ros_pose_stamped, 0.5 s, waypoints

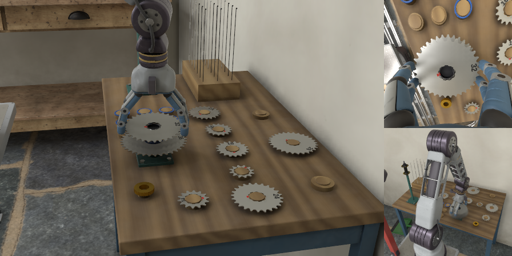R 729 0 84, 1 10 -100, 98 -21 -1, 124, tips 19 -72 147, 18 67 147, -18 66 148, -18 -71 146. Base. Camera 599 -937 519, 20 88 -42, 98 -22 1
pose: {position: {x: 0.7287, y: 0.0004, z: 0.0845}, orientation: {x: -0.778, y: -0.626, z: -0.035, w: 0.035}}
gripper: {position: 0.1236}
thumb: {thumb_x: 0.0186, thumb_y: -0.0724, thumb_z: 0.1469}
index: {index_x: 0.0184, index_y: 0.0672, index_z: 0.1472}
middle: {middle_x: -0.0184, middle_y: 0.0660, middle_z: 0.1476}
ring: {ring_x: -0.0184, ring_y: -0.0706, ring_z: 0.1461}
base: {forward: 0.0000, left: 0.0000, turn_left: 0.000}

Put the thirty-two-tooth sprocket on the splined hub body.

pose: {position: {x: 0.7288, y: 0.0015, z: 0.0837}, orientation: {x: -0.779, y: -0.627, z: -0.010, w: 0.013}}
gripper: {position: 0.1088}
thumb: {thumb_x: 0.0183, thumb_y: -0.0648, thumb_z: 0.1492}
index: {index_x: 0.0184, index_y: 0.0492, index_z: 0.1502}
middle: {middle_x: -0.0184, middle_y: 0.0500, middle_z: 0.1506}
ring: {ring_x: -0.0174, ring_y: -0.0465, ring_z: 0.1511}
base: {forward: 0.0000, left: -0.0002, turn_left: 0.000}
